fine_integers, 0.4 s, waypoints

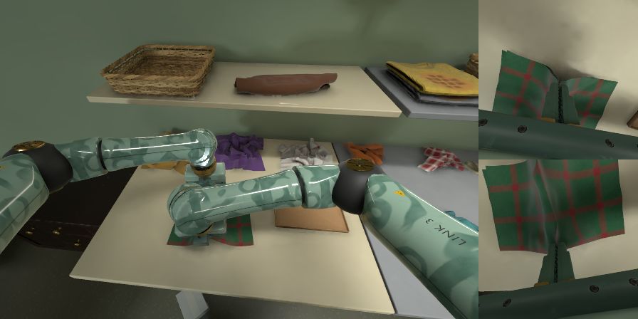R 340 116 893, 18 2 -98, 16 -99 1, 2. L 473 136 893, 2 -1 -100, 15 -99 2, 3. Base. Head 6 46. Camera 136 8 1406, 69 7 -72, 10 -100 0
33986,11565,89316,-31100,-2524,-2827,170,47251,13588,89290,31176,2367,224,307,0,0,0,981,7999

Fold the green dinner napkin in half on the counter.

34084,10570,92816,-30810,-4968,-2807,246,46109,14983,92790,30742,4755,155,325,18,32,-2,985,8005
